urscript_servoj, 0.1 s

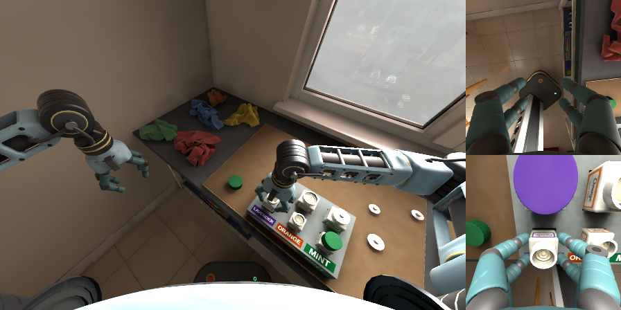R joints 76 50 -90 131 -104 88 30, 339 -131 90, 1 0 -100, -62 -78 0, 38, tips 19 -27 130, 19 28 131, -19 27 131, -19 -27 131. L joints 81 81 -73 130 -86 97 1, 364 296 193, 0 0 -100, 68 -73 1, 51, tips 19 34 131, 19 -34 131, -19 -34 131, -19 34 131. Torso joints 639. Base. Head 0 51. Camera 129 0 584, 63 0 -78, 0 -100 0
servoj([1.3254, 0.8705, -1.5723, 2.2872, -1.8235, 1.5320, 0.5252]) # right
rq_move(168) # right
set_thumb([0.019, -0.027, 0.130]) # right
set_index([0.019, 0.028, 0.131]) # right
set_middle([-0.019, 0.027, 0.131]) # right
set_ring([-0.019, -0.027, 0.131]) # right
servoj([1.4076, 1.4181, -1.2694, 2.2612, -1.5037, 1.6878, 0.0193]) # left
rq_move(138) # left
set_thumb([0.019, 0.034, 0.131]) # left
set_index([0.019, -0.034, 0.131]) # left
set_middle([-0.019, -0.034, 0.131]) # left
set_ring([-0.019, 0.034, 0.131]) # left
set_torso([0.639])
set_base([0.000, 0.000, 0.0000])
set_head([-0.0026, 0.8878])

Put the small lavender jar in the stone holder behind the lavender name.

servoj([1.3257, 0.8779, -1.5715, 2.2937, -1.8223, 1.5325, 0.5244]) # right
rq_move(202) # right
set_thumb([0.018, -0.011, 0.126]) # right
set_index([0.019, 0.003, 0.123]) # right
set_middle([-0.019, 0.004, 0.122]) # right
set_ring([-0.019, -0.002, 0.122]) # right
rq_move(137) # left
set_thumb([0.019, 0.033, 0.131]) # left
set_base([0.000, 0.000, 0.0005])
